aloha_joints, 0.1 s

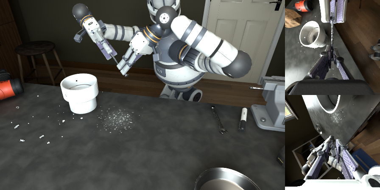R joints 124 15 116 75 -56 -69 -94, 436 118 179, -10 86 -50, -41 -49 -77, 20. L joints 155 66 89 113 -67 -79 -23, 419 205 141, 47 -40 -78, -88 -32 -37, 5. Torso joints 369. Camera 738 812 460, -46 -70 -54, -84 55 0
[2.703, 1.155, 1.559, 1.976, -1.165, -1.371, -0.405, 0.04, 2.160, 0.265, 2.031, 1.303, -0.975, -1.199, -1.637, 0.17, 0.369]

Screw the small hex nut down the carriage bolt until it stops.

[2.707, 1.154, 1.561, 1.974, -1.163, -1.374, -0.404, 0.00, 2.122, 0.242, 2.109, 1.305, -1.049, -1.241, -2.157, 0.17, 0.368]
